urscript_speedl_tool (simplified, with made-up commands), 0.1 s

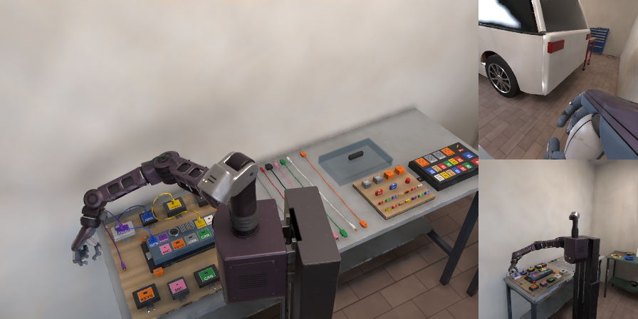R -537 1145 850, 32 82 -47, -82 -1 -58, 8, tips 14 25 91, 15 54 92, 6 36 63, -8 34 56, -18 33 49. Base. Camera 1311, -4 65 75, 100 6 0

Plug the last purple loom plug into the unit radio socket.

speedl(in_tool([-0.130, -0.232, -0.111, -0.18, -0.08, 0.29]), a=5)
rq_move(229)
set_thumb([0.000, 0.000, 0.000])
set_index([0.000, 0.000, 0.000])
set_middle([0.000, 0.000, 0.000])
set_ring([0.000, 0.000, 0.000])
set_little([0.000, 0.000, 0.000])
set_base([0.000, 0.000, 0.00])
